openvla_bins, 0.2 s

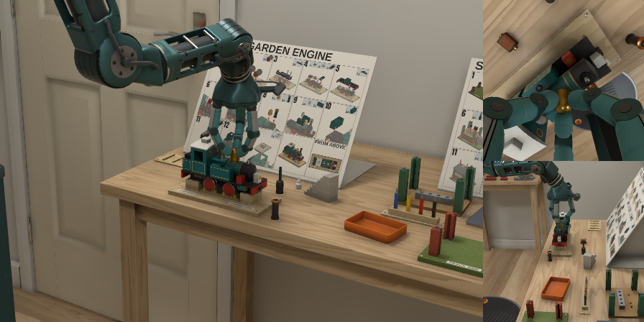R -13 -25 1626, -3 95 32, -20 31 -93, 13, tips 0 -15 151, 12 7 152, -13 8 152. Base. Camera 1433, 2 -94 -33

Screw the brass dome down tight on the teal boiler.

128 127 128 128 178 146 0 128 128 128 128 128 128 128 128 128 128 128 128
